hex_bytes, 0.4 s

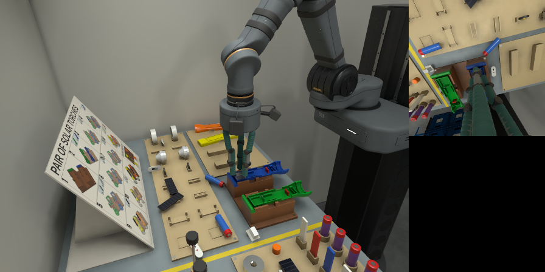R 72 439 606, 0 100 1, -72 -1 69, 22. Base. Camera 1324, -3 48 88, 100 6 0

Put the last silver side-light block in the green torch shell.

A2755579869A7BE9E9C98800800800
